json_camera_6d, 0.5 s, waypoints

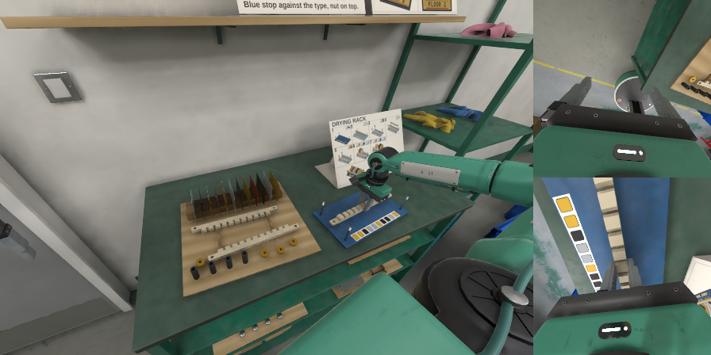R 372 106 787, -1 78 62, -48 -55 69, 20. L -508 166 368, 0 79 62, 85 -33 41, 110. Base. Head -32 38. Camera 623, 0 -78 -62
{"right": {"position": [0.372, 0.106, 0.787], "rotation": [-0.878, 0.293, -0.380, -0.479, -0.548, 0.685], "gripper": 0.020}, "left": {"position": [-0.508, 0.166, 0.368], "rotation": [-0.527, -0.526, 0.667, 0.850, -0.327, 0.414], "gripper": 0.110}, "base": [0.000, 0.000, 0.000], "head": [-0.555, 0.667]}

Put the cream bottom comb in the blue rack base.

{"right": {"position": [0.373, 0.116, 0.795], "rotation": [-0.878, 0.293, -0.379, -0.479, -0.549, 0.685], "gripper": 0.009}, "left": {"position": [-0.508, 0.166, 0.369], "rotation": [-0.527, -0.527, 0.667, 0.850, -0.327, 0.413], "gripper": 0.110}, "base": [0.000, 0.000, 0.000], "head": [-0.554, 0.667]}
